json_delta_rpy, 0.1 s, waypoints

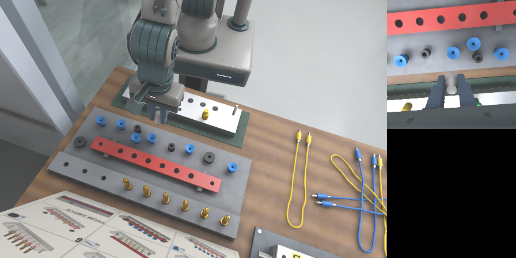R 482 -24 79, 1 0 -100, -14 -99 0, 19. Camera 812 80 588, -53 -2 -85, -18 98 9

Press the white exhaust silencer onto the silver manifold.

{"arm": {"position": {"x": -26.2, "y": 14.6, "z": 0.2}, "rotation": {"roll": 0.2, "pitch": 0.7, "yaw": 0.0}, "grip": 0.07}}
